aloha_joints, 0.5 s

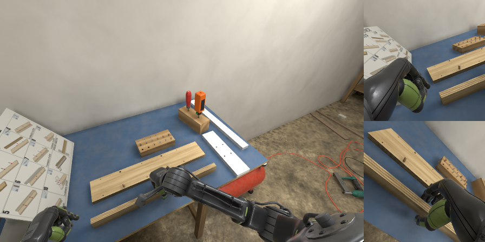R joints 16 26 -39 115 7 -80 39, 439 -119 832, 1 0 -100, 99 11 1, 40, tips 15 20 124, 21 74 125, 4 74 125, -13 75 122, -28 77 109. L joints -7 24 -8 123 28 -48 23, 443 153 890, 29 -44 -85, -94 1 -33, 0, tips 21 -44 80, 18 -45 124, 6 -44 75, -10 -40 66, -22 -38 59. Torso joints 468. Base. Camera 98 -39 1448, 69 -35 -63, -45 -89 0
[-0.130, 0.416, -0.145, 2.145, 0.485, -0.844, 0.410, 0.00, 0.021, -0.044, 0.080, 0.018, -0.045, 0.124, 0.006, -0.044, 0.075, -0.010, -0.040, 0.066, -0.022, -0.038, 0.059, 0.275, 0.446, -0.678, 2.004, 0.128, -1.392, 0.680, 0.41, 0.015, 0.020, 0.124, 0.021, 0.074, 0.125, 0.004, 0.074, 0.125, -0.013, 0.075, 0.122, -0.028, 0.077, 0.109, 0.468, 0.000, 0.000, 0.000]

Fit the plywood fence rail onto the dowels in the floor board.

[-0.130, 0.416, -0.145, 2.145, 0.485, -0.844, 0.410, 0.00, 0.021, -0.044, 0.081, 0.018, -0.047, 0.124, 0.006, -0.043, 0.075, -0.010, -0.040, 0.067, -0.022, -0.038, 0.060, 0.275, 0.447, -0.676, 2.004, 0.130, -1.390, 0.680, 0.25, 0.015, 0.028, 0.124, 0.021, 0.068, 0.125, 0.004, 0.065, 0.126, -0.013, 0.065, 0.122, -0.028, 0.069, 0.109, 0.468, 0.000, 0.000, 0.000]
